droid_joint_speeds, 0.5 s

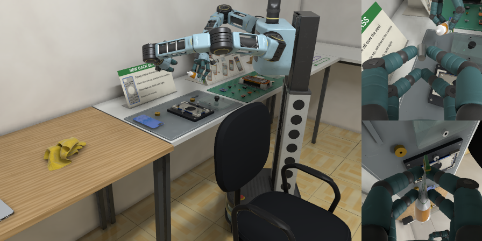R joints 108 41 -117 122 98 -33 -56, 404 9 132, 11 60 -79, -68 62 38, 0, tips 19 -5 130, 19 10 130, -19 15 130, -19 -12 130. L joints 109 36 -131 57 0 87 157, 541 163 230, -25 -84 -48, -93 34 -11, 10, tips 18 13 130, 19 -13 130, -19 -6 131, -19 5 131. Torso joints 662. Base. Camera 301 1733 685, 11 -90 -43, -99 -12 0

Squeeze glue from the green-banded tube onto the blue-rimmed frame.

[-0.16, -0.28, 0.08, -0.19, 0.22, 0.44, 1.19, 1.00, 0.000, 0.000, 0.000, -0.002, -0.001, 0.000, 0.000, 0.000, 0.000, 0.000, 0.000, 0.000, -0.02, -0.03, 0.01, -0.09, 0.01, 0.05, 0.00, 1.00, 0.000, 0.000, 0.000, 0.000, 0.000, 0.000, 0.000, 0.000, 0.000, 0.000, 0.000, 0.000, 0.001, 0.000, 0.000, 0.000]
